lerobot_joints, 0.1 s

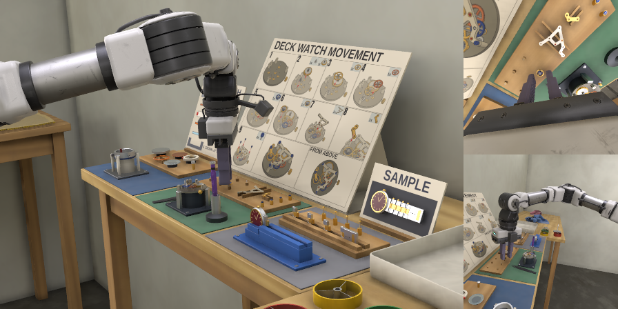R joints 19 103 -101 92 -77 79 93, 733 243 877, 0 0 -100, -37 -93 0, 23. Torso joints 609. Base. Camera 369 -1132 1281, 26 93 -25, 96 -28 -5
{"j1.pos": 18.9, "j2.pos": 102.9, "j3.pos": -101.1, "j4.pos": 92.4, "j5.pos": -77.5, "j6.pos": 78.6, "j7.pos": 92.6, "grip.pos": 21, "t1.pos": 609.3, "forward.pos": 0.0, "left.pos": 0.0, "turn_left.pos": 0.0}

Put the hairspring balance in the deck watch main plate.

{"j1.pos": 18.8, "j2.pos": 102.5, "j3.pos": -101.4, "j4.pos": 92.5, "j5.pos": -77.8, "j6.pos": 78.3, "j7.pos": 92.6, "grip.pos": 21, "t1.pos": 609.3, "forward.pos": 0.0, "left.pos": 0.0, "turn_left.pos": 0.0}
